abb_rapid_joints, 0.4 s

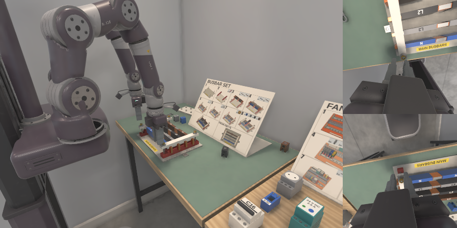R joints -18 9 53 102 0 16 -161, 336 -100 962, 0 0 -100, 1 100 0, 22. L joints -6 15 40 109 1 15 -17, 359 157 977, 0 -1 -100, -37 -93 0, 21. Torso joints 814. Base. Camera 33 -725 1361, 48 79 -38, 84 -53 -6
T_ROB_R: MoveAbsJ [-17.9,9.3,53.1,102.0,-0.2,15.5,-161.1], vmax, fine, tool0;
T_ROB_R: g_MoveTo 22.0;
T_ROB_L: MoveAbsJ [-6.0,15.3,39.9,109.3,1.1,15.2,-17.0], vmax, fine, tool0;
T_ROB_L: g_MoveTo 20.8;
Set_torso [814.4];
Set_base [0.0,0.0,0.0];

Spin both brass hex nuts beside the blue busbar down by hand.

T_ROB_L: MoveAbsJ [-5.5,15.6,39.6,109.9,0.2,14.5,31.9], vmax, fine, tool0;
Set_base [0.2,0.1,0.0];
